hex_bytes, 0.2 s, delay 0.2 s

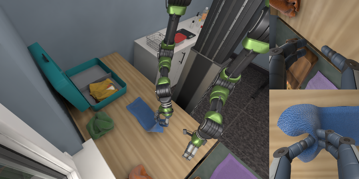R 190 830 421, -18 97 -14, -61 0 80, 0, tips 0 -6 140, 12 11 145, -12 11 145. L 315 816 219, -38 80 -46, 41 59 69, 30, tips 0 24 145, 12 -23 147, -12 -23 146. Base. Camera 942, 3 77 64, 100 -3 0

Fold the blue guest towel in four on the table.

81A8F078B801850803FFF800800800800800800800800800800800800800800800C38800800800800800800800800800800800800
